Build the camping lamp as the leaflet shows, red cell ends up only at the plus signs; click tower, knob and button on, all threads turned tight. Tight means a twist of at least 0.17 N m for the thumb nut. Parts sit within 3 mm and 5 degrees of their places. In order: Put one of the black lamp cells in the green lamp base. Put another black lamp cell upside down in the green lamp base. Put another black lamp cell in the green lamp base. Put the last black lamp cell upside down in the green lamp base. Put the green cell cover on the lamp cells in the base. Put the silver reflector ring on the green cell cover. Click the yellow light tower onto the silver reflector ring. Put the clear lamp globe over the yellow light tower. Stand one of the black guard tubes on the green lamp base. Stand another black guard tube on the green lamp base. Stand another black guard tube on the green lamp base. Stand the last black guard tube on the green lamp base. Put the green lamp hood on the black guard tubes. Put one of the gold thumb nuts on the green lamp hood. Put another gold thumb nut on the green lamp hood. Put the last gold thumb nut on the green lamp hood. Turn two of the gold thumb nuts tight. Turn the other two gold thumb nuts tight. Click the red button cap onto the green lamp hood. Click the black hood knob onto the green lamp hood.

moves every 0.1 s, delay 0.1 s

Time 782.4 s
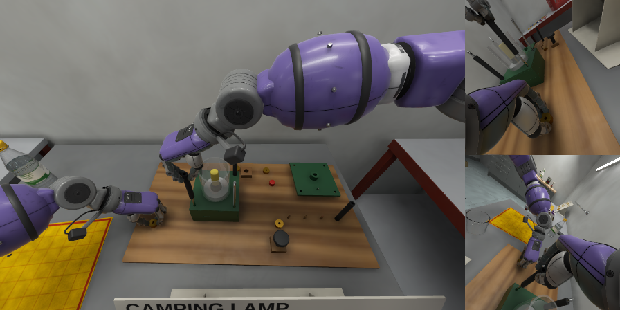C548 R474590310494600504400493503006t515536624i524556625m506557625r490542558e572525296 L441637305500600500406500466015t515472624i524441626m507444626r490457556e381560243 E500547

R500523500m501500500r500499503
R500518500500498500500m500499500r500499503
R500515500t500507498i499497499m500498499r500500501
R500509499t501508498i499495499m500496498r500501498
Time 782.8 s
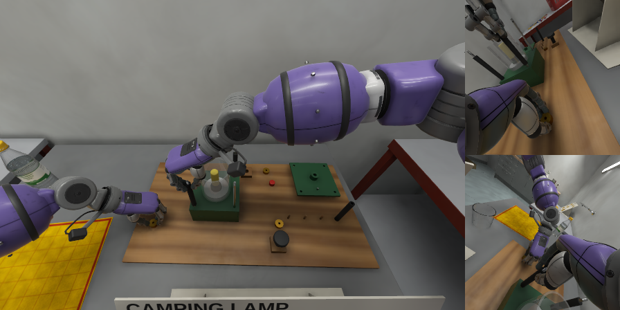C548 R474598310493600504400493500006t515536624i524557625m506557625r490541561e571531297 L441637305500600500406500466015t515472624i524441626m507444626r490457556e381561243 E500547

Rt501509498
Rt501508498r500501497
Rt501507498i500497499
R500500500t500505498i500498499m500498499
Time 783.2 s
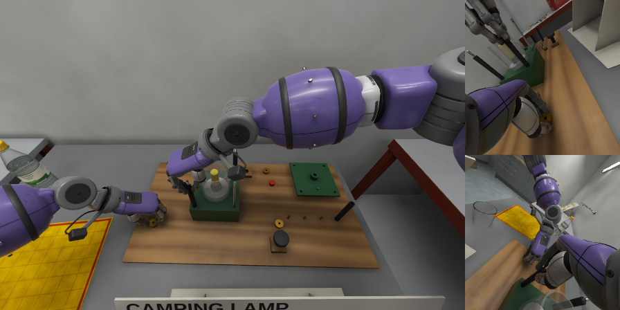C548 R474599310493600504400493500005t515536624i524556625m506557625r490542557e571531297 L441637305500600500406500466015t515472624i524441626m507444626r490457556e381561243 E500547

Rt500502500i500499500m500499500r500500501
R500499500t500499500i499501500m500501500
Rt500499500i499501500m500501500
Rt500498500i500502500m500502500
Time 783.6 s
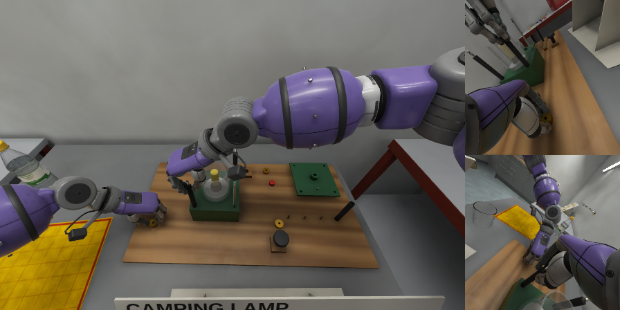C548 R474599310493600504400493500008t514535624i524557626m507558625r490542558e571531297 L441637305500600500406500466015t515472624i524441626m507444626r490457556e381561243 E500547

Rt500498500i500503500m500503500
Rt500495500i500508500m500506500r500499501
Rt501489500i500512500m500511500r500498504
Rt501491500m500509500r500499505
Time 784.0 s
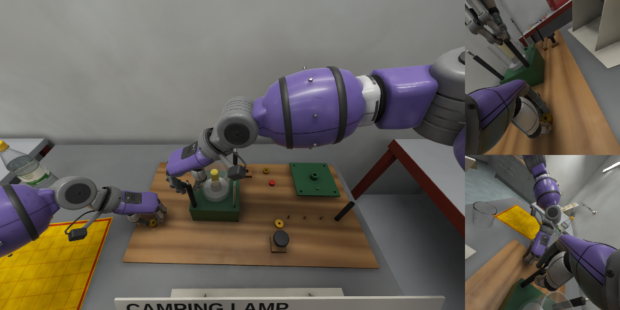C548 R474599310493600504400493500026t515527624i524567626m507567625r490541561e571531297 L441637305500600500406500466015t515472624i524441626m507444626r490457556e381561243 E500547

Rr500499505
Rr500500504
hold
Rr500500501
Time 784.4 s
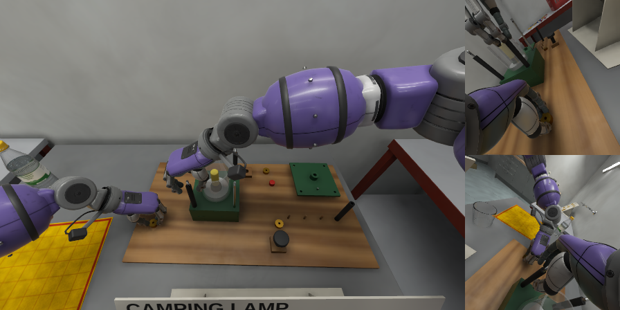C548 R474599310493600504400493500032t515523624i524570626m507570625r490541566e571531297 L441637305500600500406500466015t515472624i524441626m507444626r490457556e381561243 E500547

R500499500
R500496500
R500485500
R502473500e503483498
R511465500
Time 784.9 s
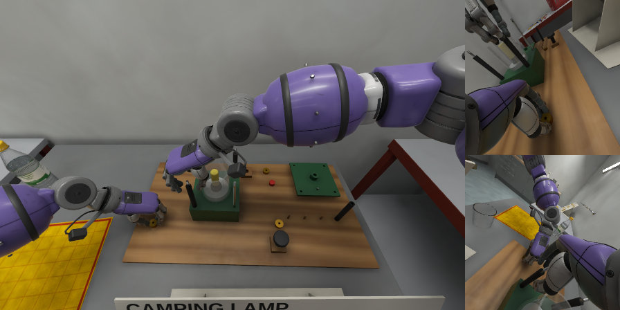C548 R474594310493600504400493500032t515523624i524570626m507570625r490540566e572528296 L441637305500600500406500466015t515472624i524441626m507444626r490457556e381561243 E500547

R523464500500501500500
R540477500
R552493499499501500500e547500477
R559504499498502500500
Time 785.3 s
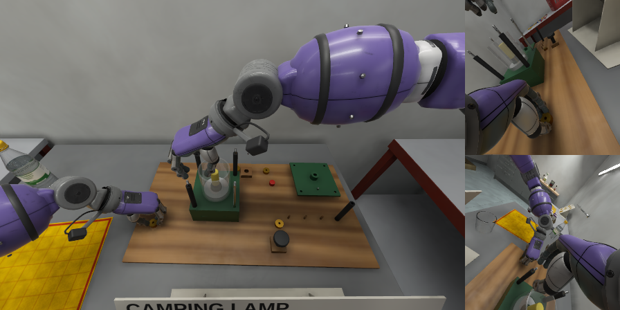C548 R486583310493600504400493501032t515523624i524570626m507570625r490540566e586524289 L441637305500600500406500466015t515472624i524441626m507444626r490457556e381560243 E500547

R560507499
R559509499499501499500
R559509499499501499500e540510463
R559509500e535508462
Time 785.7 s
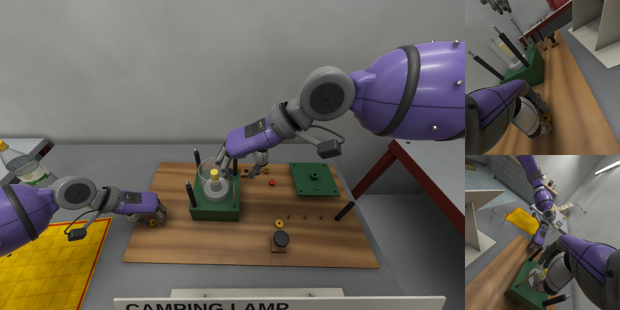C548 R510585309493600503400493503032t515523624i524570626m507570625r490540566e605529275 L441637305500600500406500466015t515472624i524441626m507444626r490457556e381560243 E500547

R560509499499501500500e533508459
R560509499499502499500e528508460
R559508499499502499500e523508462 Le499497501
R560508500e519506463
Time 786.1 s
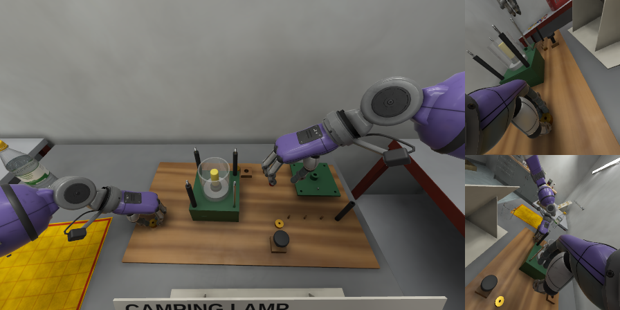C548 R535588308493600503400493506032t515523624i524570626m507570625r490540566e617532257 L441636305500600500406500466015t515472624i524441626m507444626r490457556e381560243 E500547

R560509500498501500500
R559509500498502499500
R560509500499502499500
R556511499
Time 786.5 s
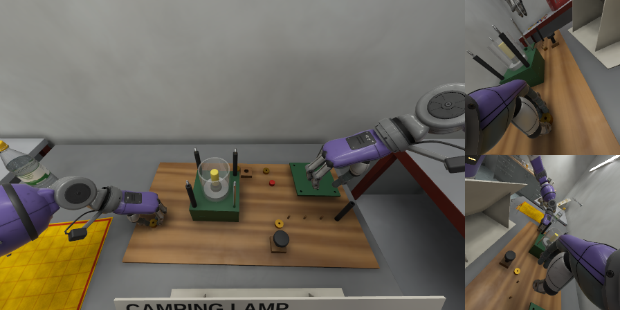C548 R560592308493600501401493508032t515523624i524570626m507570625r490540566e623535244 L441637305500600500406500466015t515472624i524441626m507444626r490457556e381560244 E500547

R551515499499501499500
R538521500499501499500
R523528500
R511531500
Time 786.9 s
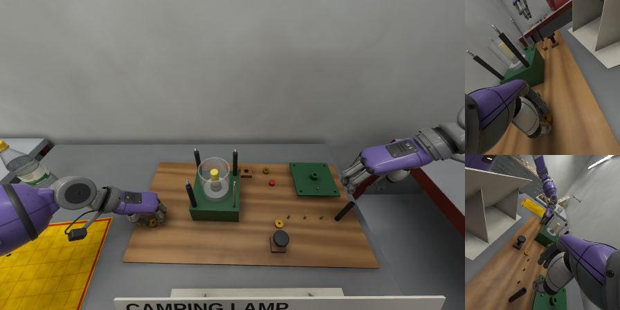C548 R579600308494600501401494509032t515523624i524570626m507570625r490540566e624536240 L441637305500600500406500466015t515472624i524441626m507444626r490457556e381560244 E500547

R503528500 Lt503480495
R500518500
hold
hold
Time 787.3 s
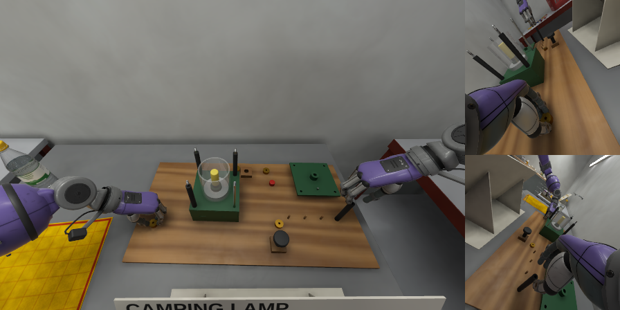C548 R581609308494600500401494509032t515523624i524570626m507570625r490540566e623538242 L441637305500600500406500467015t515472625i524441626m506444626r490457556e381560244 E500547

hold
hold
R500508501t500505500i500493500m500495500
R500516501t500511500i500488500m500489500e498501507
R500521500t500512500i500488500m500488500
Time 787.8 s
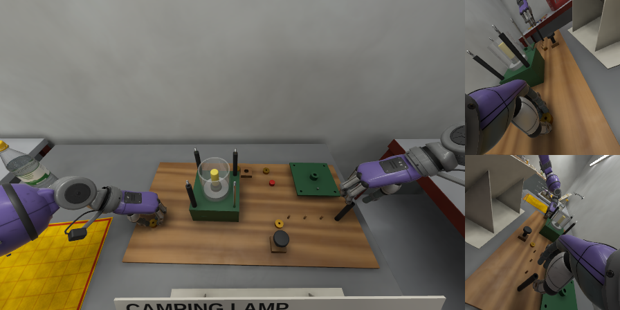C548 R581611308494600501401494509026t515526624i524567626m507568625r490540566e623539243 L441637305500600500406500466015t515472625i524441626m506444626r490457556e381560244 E500547

R500518500500501500500t500504500m500495500
R501512499t500504500m500497500
Rt500502499i500497499
Ri500498499r500500498
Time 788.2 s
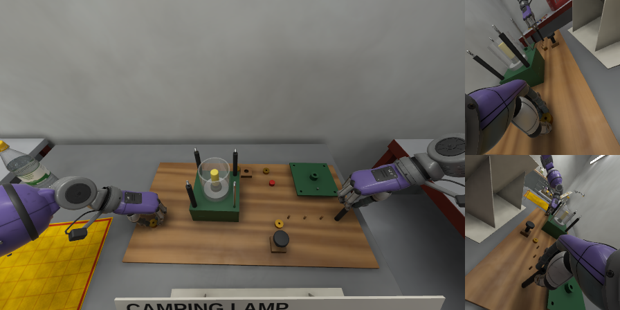C548 R581618308494600500401494510009t515534625i524557626m507559625r490540566e623540244 L441637305500600500406500466015t515473625i524441626m506444626r490457556e381560244 E500547

Rt500502499i500497499m500497499
R500500500r500500498
hold
Rt500503499i499499500r500500499
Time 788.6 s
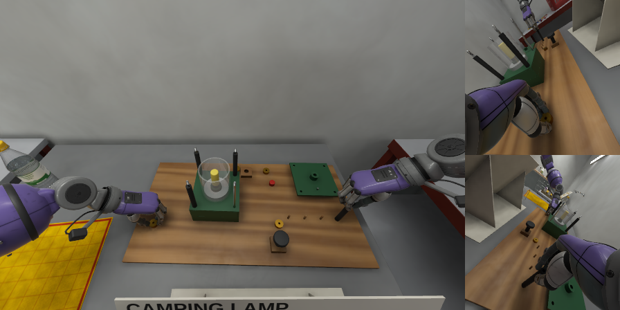C548 R581618308494600501401494510008t515534624i524555625m507558625r490540564e623540244 L441637305500600500406500466015t515472625i524441626m506444626r490457556e381560244 E500547

hold
R500499500
R500495500
R500484500
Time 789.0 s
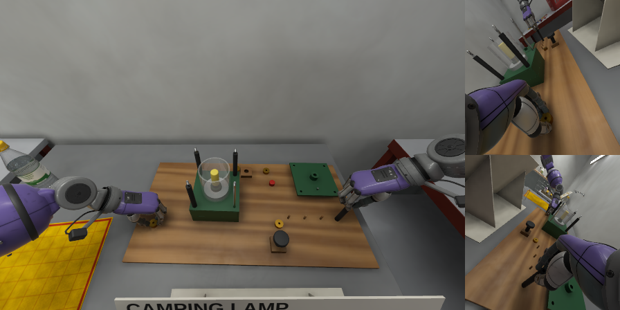C548 R581617308494600500401494510008t515534624i523556625m507558625r490540563e623540244 L441637305500600500406500466015t515472625i524441626m506444626r490457556e381560244 E500547

R498472500
R490462501500499500500
R478456501500498500500
R464462501500496500500
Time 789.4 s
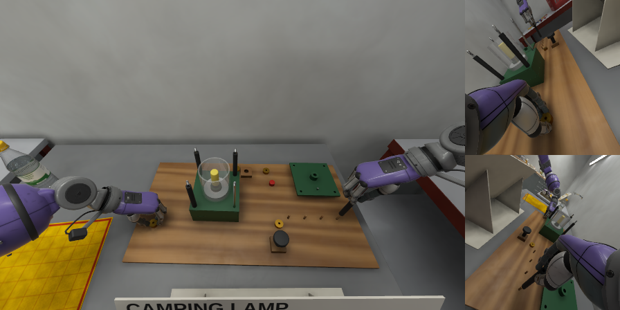C548 R577602308494600501401494509008t515534624i523556625m507558625r490540563e624537242 L441637305500600500406500466015t515472625i524441626m506444626r490457556e381560244 E500547

R452468501500495500500e496492516
R447474501500495500500e493491523
R446474501500495500500
R445474500500495500500
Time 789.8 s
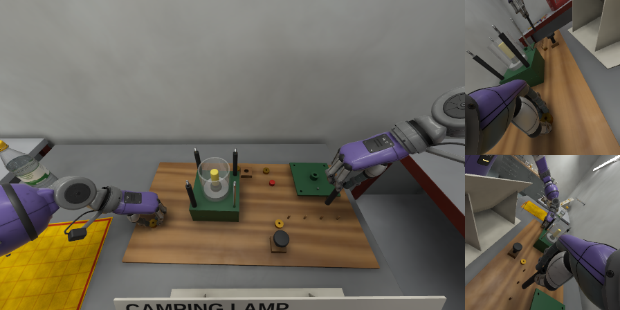C548 R559591308495600501400495502008t515534624i523556625m507558625r490540563e621533250 L441637305500600500406500467015t515472625i524441626m506444626r490457556e381560243 E500547

R445474500499495501500 Lt501480494m499507497
R446474501500495501500
R446473501500494501500e478486536
R446474501500494501500e475482536
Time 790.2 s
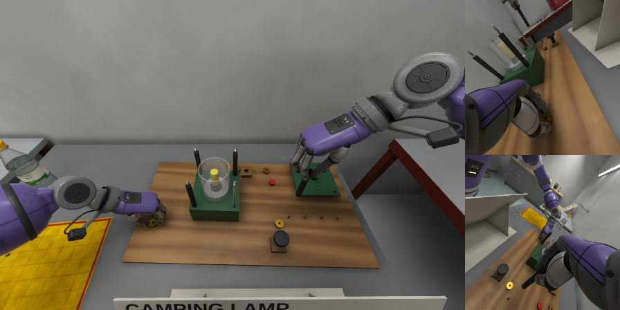C548 R536580309495600500400495495008t515534624i523556625m507558625r490540563e614529264 L441637305500600500406500467015t515472625i524441626m506444626r490457556e381560243 E500547

R445474501500495500500
R447475501500495500500
R448475501500495501500
R456483500500496501500e469486525
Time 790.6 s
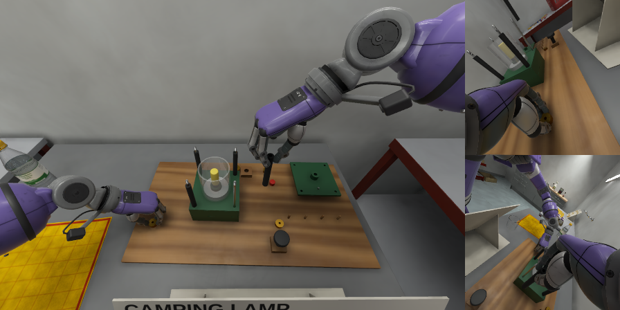C548 R514568309495600499401495487008t515534624i523556625m507558625r490540563e600521279 L441636305500600500406500467015t514472625i524441626m506444626r490457556e381559243 E500547

R467491500500497501500
R483497500
R495500500
hold
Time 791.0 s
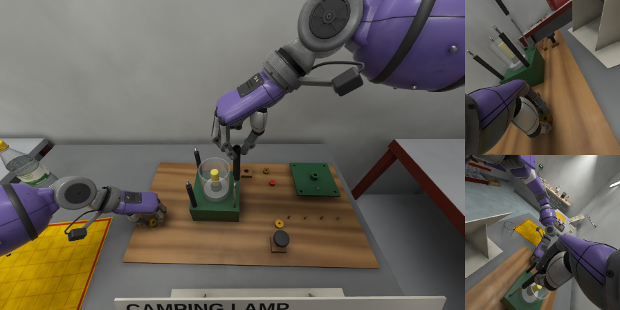C548 R502566309495600499402494483008t515534624i523556625m507558625r490540563e594519284 L441637305500600500406500466015t514472625i524441626m506444626r490457556e381560243 E500547

hold
hold
Lt503480494
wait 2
R499505500
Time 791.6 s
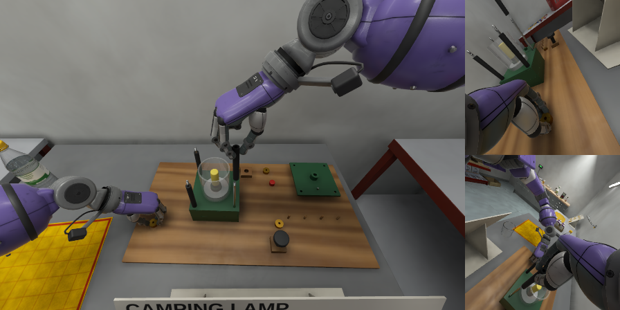C548 R502566309494600499402494483008t515534624i523556625m507558625r490540563e594519284 L441637305500600500406500466015t514472625i524441626m506444626r490457556e381560243 E500547

R498509499
R498507499
hold
hold
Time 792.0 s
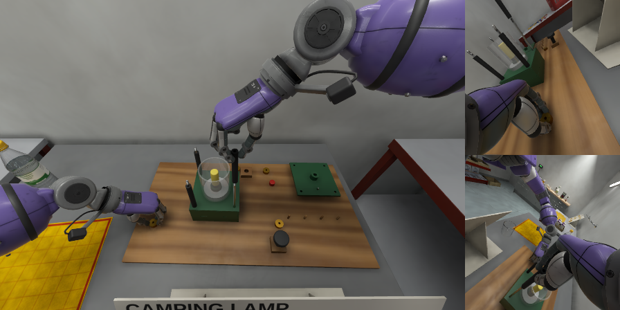C548 R501568309494600499402494483008t515534624i523556625m507558625r490540563e593521284 L441637305500600500406500466015t514472625i524441626m506444626r490457556e381560243 E500547

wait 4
R500501500
R500503499
R500504499
R500505500
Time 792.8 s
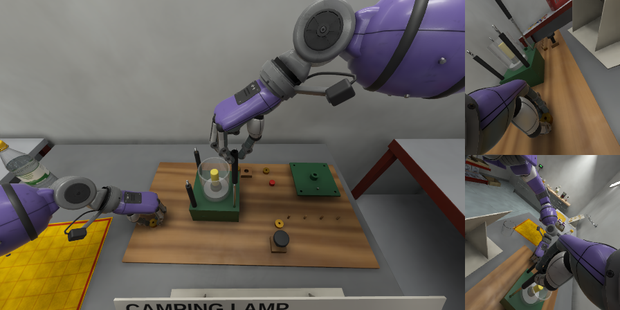C548 R501569309494600499402494483008t515534624i523556625m507558625r490540563e594521284 L441637305500600500406500466015t514472625i524441626m506444626r490457556e381560243 E500547

R500505500
R499506500500501500500
R499506500500507500500
R500506500500514500500
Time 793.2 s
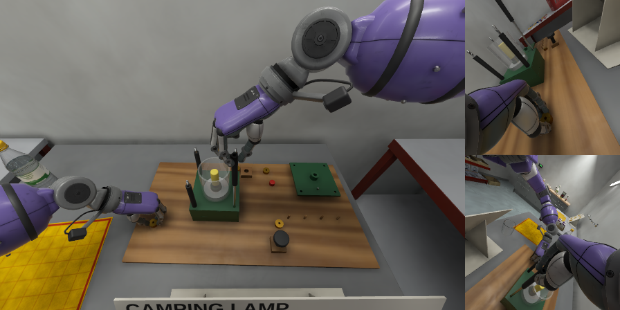C548 R501572309494600499401494490008t515534624i523556625m507558625r490540563e594522284 L441637305500600500406500467015t514472625i524441626m506444626r490457556e381560243 E500547

R501505500500518500500e507489492
R500504500500518500500
R500503500500512500500
hold
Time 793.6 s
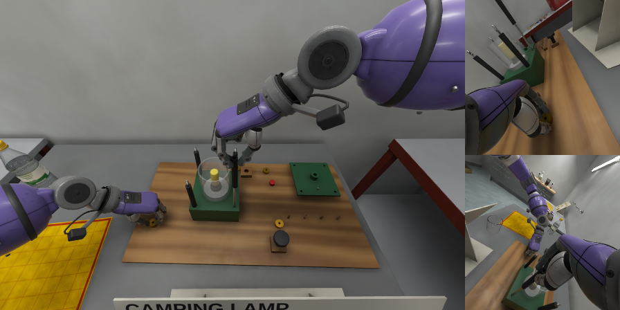C548 R501573309494600500401494510008t515534624i523556625m507558625r490540563e596518281 L441637305500600500406500466015t514472625i524441626m506444626r490457556e381560243 E500547

hold
hold
R499502500501492500500t501506499i500497499m499497499r500501499
R500507500501486500500t501507499m499496498r500500497
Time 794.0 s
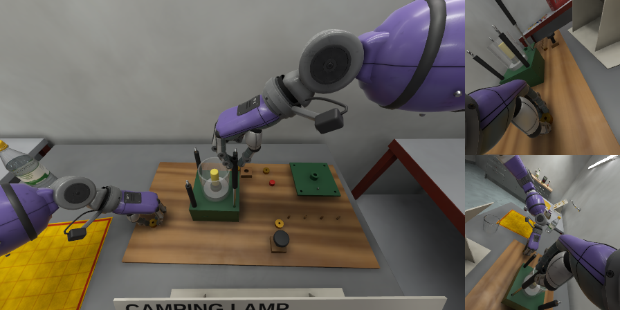C548 R501573309494600501400494507007t515534624i524556625m507558625r490541563e596518282 L441637305500600500406500466015t514472625i524441626m506444626r490457556e381560244 E500547

R500515500500487500500r500500497
R500521501500492500500i499497499r500500497
R500525500500494500500t500504499r500501498e496513505
R500527500500495500500t500503499m500498499e495513505
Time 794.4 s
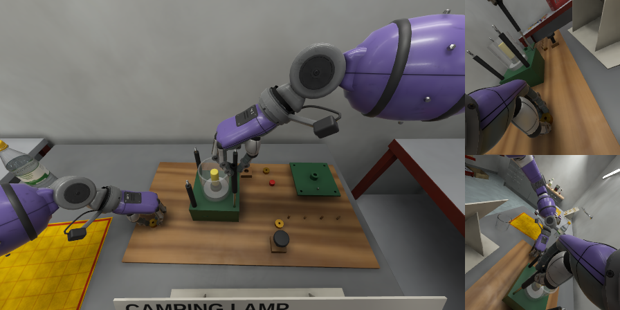C548 R501581309494600500400494492006t515535624i524556625m506557625r490541559e594525284 L441637305500600500406500466015t515472625i524441626m506444626r490457556e381560243 E500547

R500527500500495500500i500498499r500500501e496513504
R500527500500495500500t500503499m500499500
R500525500500496500500t500503499i500499500r500500502
R499522500500497500500
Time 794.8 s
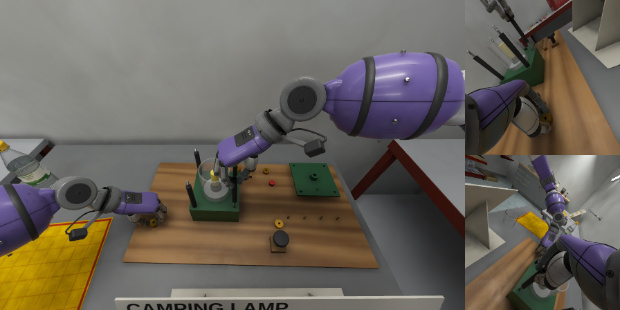C548 R501593309494600499401494485007t515534624i524555625m506557625r490541560e593531286 L441638305500600500406500466015t514472625i524441626m506444626r490457556e381560244 E500547

R499519500t501504499 Lt504480494i498512496
R499515500500499500500t501504499
R500508500t501504499
Rt500503500r500499501
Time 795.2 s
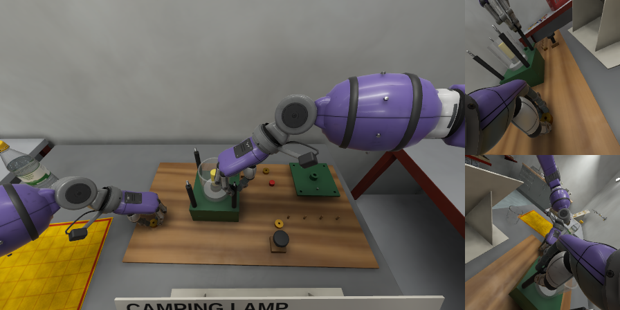C548 R501599309494600499402494483007t515534624i524555625m506556625r490542561e592535286 L441637305500600500406500466015t515472625i524440626m506444626r490457556e381560244 E500547

hold
hold
Rt500502499r500500501
Rt500501500m501500500r500501500
Rt500499500i500501500m500501500
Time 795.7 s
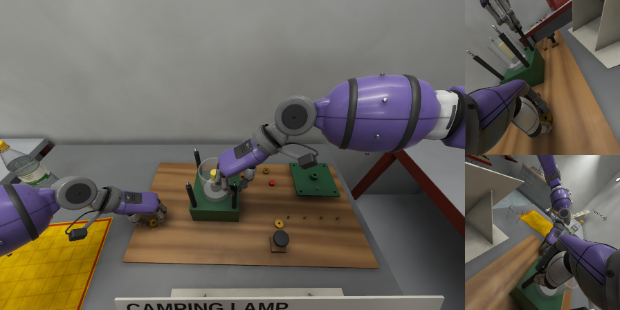C548 R501599309494600499402494483008t515533625i524555625m506557625r490541562e592535286 L441637305500600500406500466015t515472625i524440626m506444626r490457556e381560244 E500547

Rt500499500i500502500m500502500r500500499
Rt500498500i500503500m499502500
Rt500497500i500503500m500503500
Rt500495500i500507500m500506500r500500501
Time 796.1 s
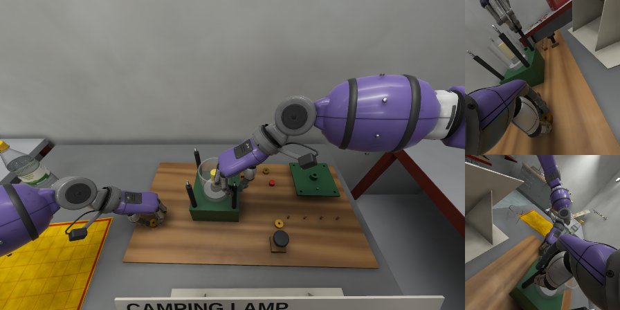C548 R501599309494600499402494483012t515531625i524558625m506559625r490541561e592535286 L441637305500600500406500466015t515472625i524440626m506444626r490457556e381560244 E500547

Rt500491499i500512500m500511500r500499503
Rt500487499i500516500m500515500r500499504
Ri500513500
Rr500500502
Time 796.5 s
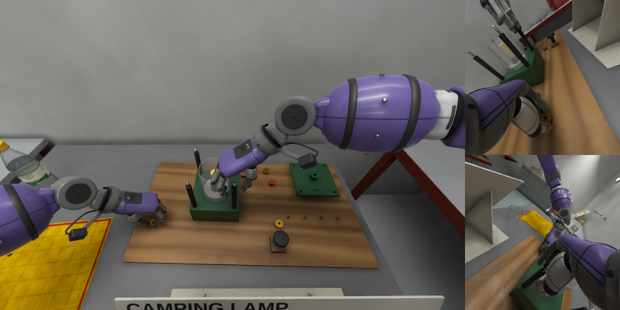C548 R501599309494600499402494483040t514519624i524574625m506574625r490540565e592535286 L441637305500600500406500466015t515472625i524440626m506444626r490457556e381560244 E500547

hold
Rm500501500
Lt502480494i497513495m500507497
hold
R500499500
R500496500
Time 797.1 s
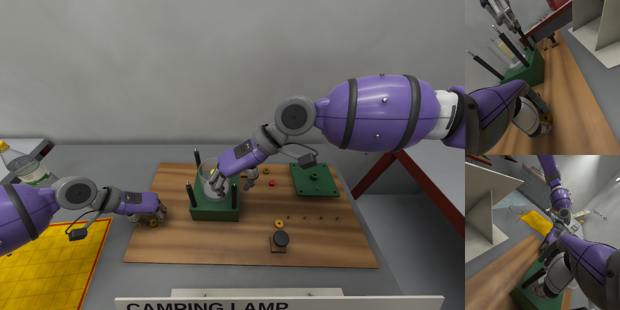C548 R501599309494600499402494483045t514517624i524576625m506576625r490540566e592535286 L441637305500600500406500467015t515472625i524440626m506444626r490457556e381560244 E500547

R500484500
R501472501500502500500e503483498
R509467504500509500500e510477492
R519471509500518499500
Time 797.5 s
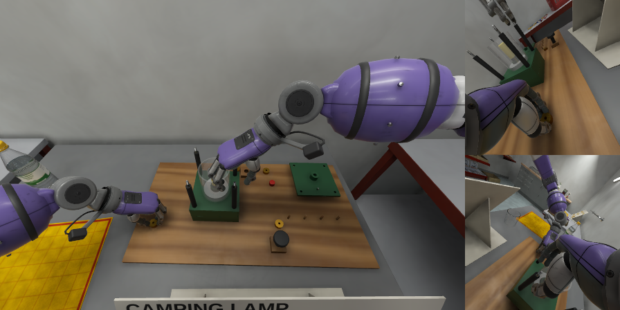C548 R503589309495600499401494489045t514517624i524576625m506576625r490540566e594528284 L441637305500600500406500466015t515472625i524440626m506444626r490457556e381559243 E500547

R528486514500527499500
R532504516499532500500
R533514516499534500500
R534517517499535499500e519494480
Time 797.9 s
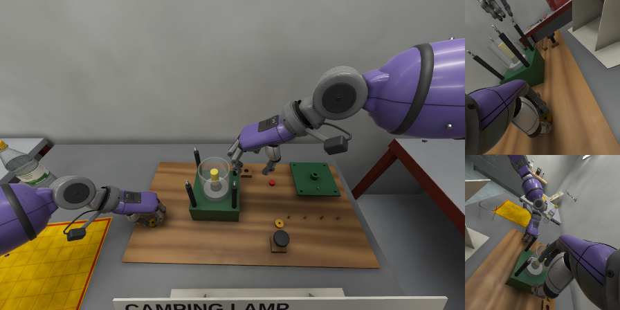C548 R517588317496600501407495538045t514517624i524577625m506576625r490540566e604524275 L441637305500600500406500466015t515472625i524440626m506444626r490457556e381559243 E500547

R534517516500534499500
R534517516500534499500
R535518517500535499500
R534518518500534499500
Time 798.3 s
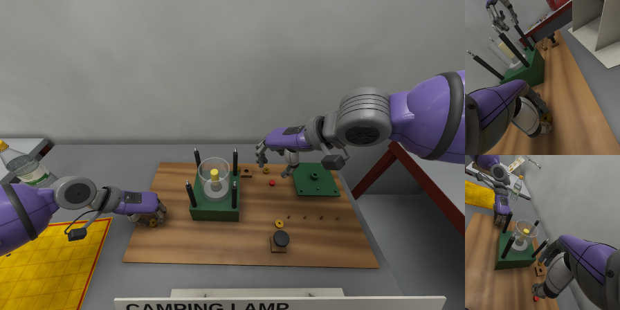C548 R530595323497600502432497573045t514517624i524577625m506576625r490540566e610526268 L441637305500600500406500466015t515472625i524440626m506444626r490457556e381560244 E500547

R533518517499534499500
R534518517499535499500e503511497
R534517517500535499500
R534517517500534499500
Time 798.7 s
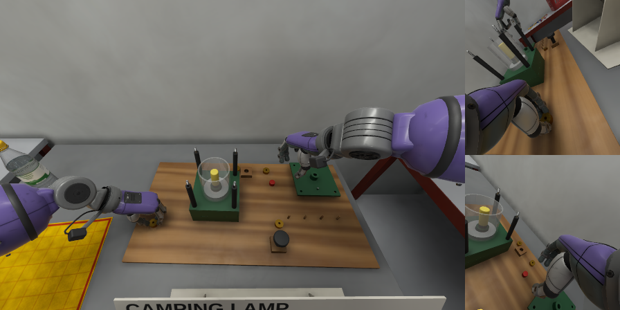C548 R544602330499600502474498597045t514517624i524577625m506576625r490540566e612531267 L441637305500600500406500466015t515472625i524440626m506444626r490457556e381560244 E500547

R535518517499535500500
R534518517499535500500
R534518518499534499500e492507511
R534519518499534499500e489507514
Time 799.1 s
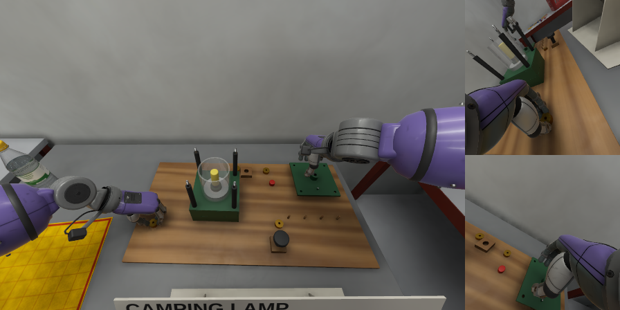C548 R558610337499600501523499597045t514517624i524576625m506576625r490540566e610536269 L441637305500600500406500466015t515472625i524440626m506444626r490457556e381560244 E500547

R533520517499534499500e488509514
R531522515499532500500e487512514
R521527510500522499500e488513512
R511529505500511499500
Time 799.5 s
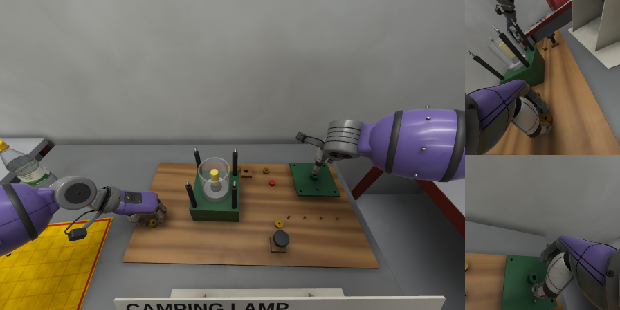C548 R571619343499600500562500579045t514517624i524577625m506576625r490540566e606540274 L441637305500600500406500466015t515472625i524441626m506444626r490457556e381560243 E500547

R503519502
R501507500500501500500
hold
hold
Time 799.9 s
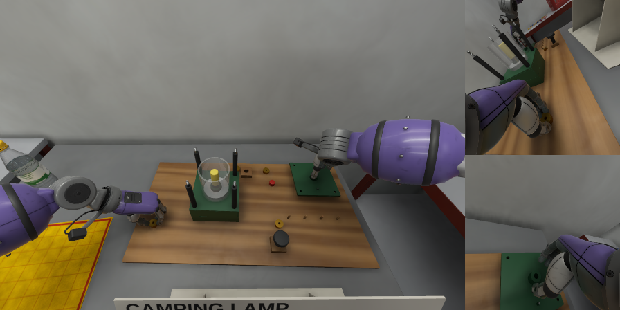C548 R572624343500600500564500577045t514517624i524577625m506576625r490540566e604543275 L441637305500600500406500466015t515472625i524441626m506444626r490457556e381560244 E500547

hold
R500508500t501505500i500495500m500495500
R500515500 Lt501480494i498512496
R500519500t500505500i500495500
R499517500500500499500t500504500i500495500m500496500
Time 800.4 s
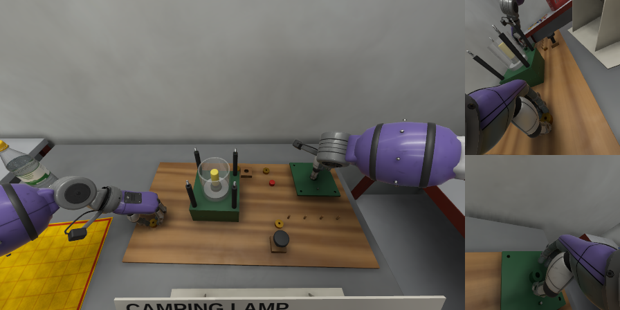C548 R572628343500600500564500577036t515521624i524572625m506572625r490540566e603546276 L441637305500600500406500466015t515472625i524440626m506444626r490457556e381560244 E500547

R500511500i500495500m500496500
Rt500503500i500495500m500496500
R500500500t500503500i500495500m500496500
Rt500503500i500495500m500496500
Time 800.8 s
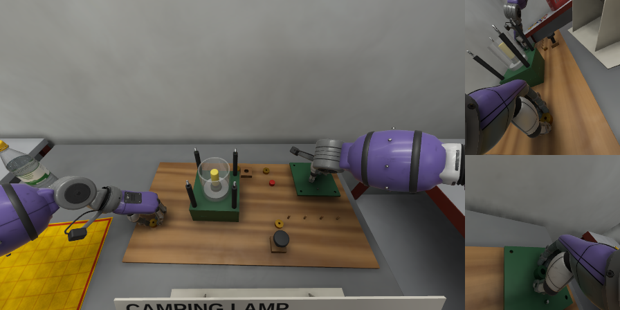C548 R572632343500600500564500577028t515524624i524566625m506567625r490540566e602547277 L441637305500600500406500466015t514472625i524441626m506444626r490457556e381560244 E500547

Rt500504500i500495500m500496500
Rt500504500i500494500m500496500
Rt500504500i499500500m500496500
Rt500499500m500495500
R500499500t500504499i499495499m500499499
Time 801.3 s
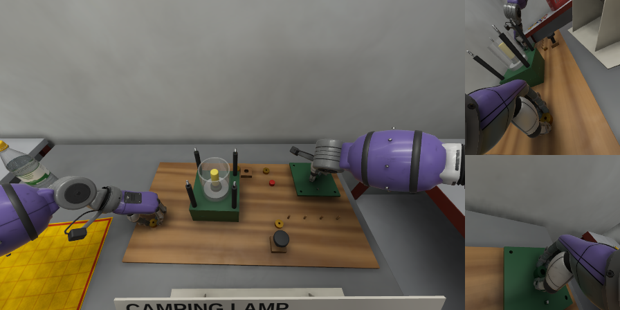C548 R572632343500600500564500577021t515527625i524563626m506562626r490540566e602547276 L441637305500600500406500466015t514472625i524441626m506444626r490457556e381560244 E500547

R500495500t501511498i499491498m500497498r500500498
R500484500t501512497i500493498r500500497
R500470500t501513497i499493498m500496498r500500497e507484496
R500455500t502514496i499492497m500495498r500500497e509476495 Lt503480494
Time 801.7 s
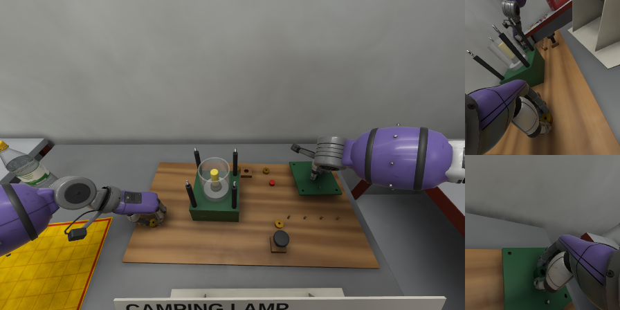C548 R572626343500600500564500577019t515528624i524561626m506562625r490540563e604544275 L441637305500600500406500466015t514472625i524441626m506444626r490457556e381560243 E500547

R499446500500499500500t502515496i498491497m500494498r500500497e510473493
R496444499499495500500t502516495m500493497r500500497e510475491
R491442499499490500500t502517495i498490497r500500497e510477490
R482451496499480500500r500501497e509480489
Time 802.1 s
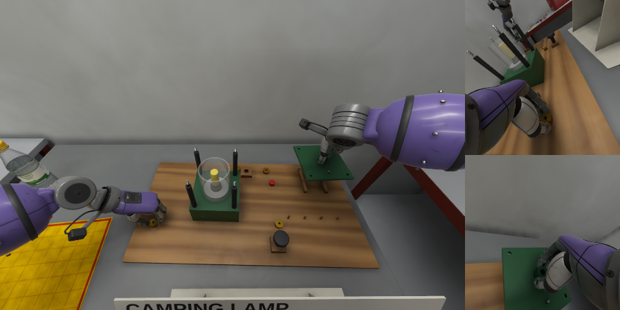C548 R569600342500600500556500583018t515529624i524561626m506562625r490540559e608533272 L441637305500600500406500466015t515472625i524440626m506444626r490457556e381559243 E500547

R473459494500471500500e509483488
R468470493500466500500e509487488
R467481492500465501500t503517495r500501499e505493492
R468488492500466501500e504495494
